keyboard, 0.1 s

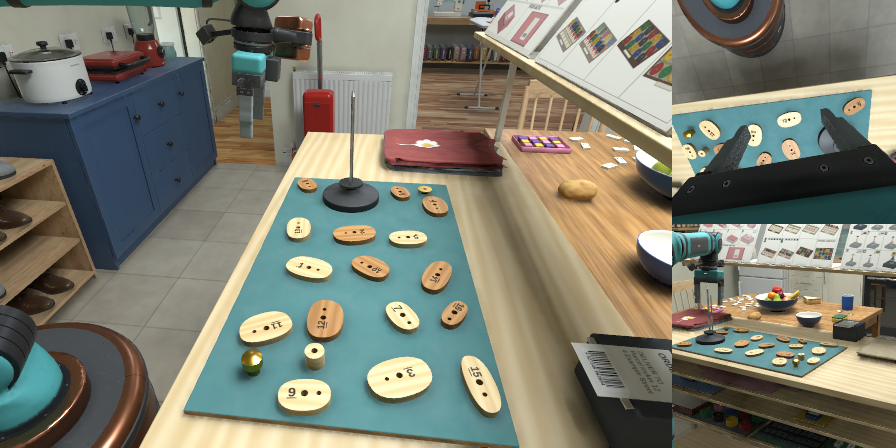R -151 219 719, -12 99 0, 2 0 100, 98. Camera 461, 0 52 86, 100 0 0

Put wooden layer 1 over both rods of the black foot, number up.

> d12 f19 s17 i1 e3 j5 x26
